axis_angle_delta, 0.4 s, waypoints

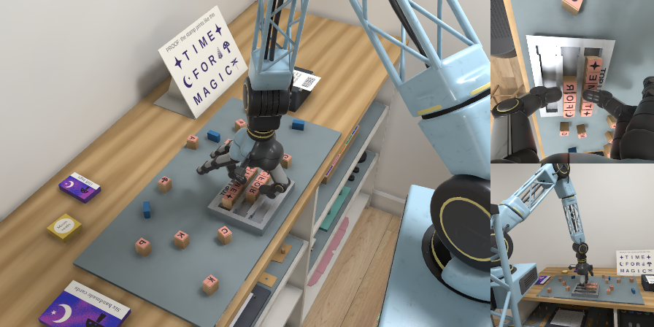R 511 -293 60, 10 -4 -99, 98 -15 11, 34, tips 0 -29 159, 30 123 158, 0 27 160, -30 122 159. Base. Camera 199 599 996, 26 -69 -67, -94 -35 0

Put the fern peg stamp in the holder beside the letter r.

position: 7.1 -14.1 0.8; rotation: 0.09 0.14 -0.99 15.1; gripper: 3.6; thumb: 0.0 -0.1 0.0; index: 0.0 0.1 -0.1; middle: 0.0 0.0 0.0; ring: 0.0 0.2 -0.2
base: 0.0 0.0 0.0
